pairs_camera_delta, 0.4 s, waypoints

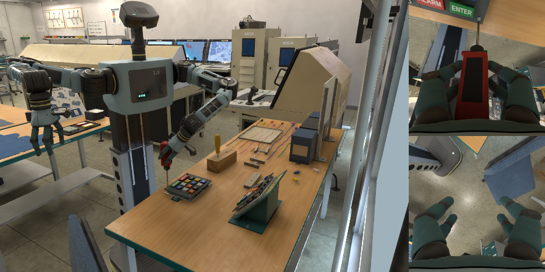R -527 34 957, 2 94 35, 7 35 -94, 78, tips 19 -47 131, 19 47 131, -19 47 131, -19 -47 131. L -171 96 1244, -58 66 48, -32 36 -88, 35, tips 19 23 128, 19 -28 131, -19 -26 130, -19 23 130. Base. Camera 703, -1 -94 -35

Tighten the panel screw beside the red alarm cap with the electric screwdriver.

R: position x=+0 y=+0 z=+0 grip=+1 thumb thumb_x=+0 thumb_y=+0 thumb_z=+0 index index_x=+0 index_y=+0 index_z=+0 middle middle_x=+0 middle_y=+0 middle_z=+0 ring ring_x=+0 ring_y=-1 ring_z=+0 | L: position x=+1 y=-17 z=-7 rotation rx=-0.3 ry=+2.7 rz=+1.4 grip=-15 thumb thumb_x=-1 thumb_y=-27 thumb_z=-12 index index_x=+0 index_y=+45 index_z=-24 middle middle_x=+0 middle_y=+42 middle_z=-23 ring ring_x=+0 ring_y=-40 ring_z=-23 | base forward=+0 left=+0 turn_left=+0.0
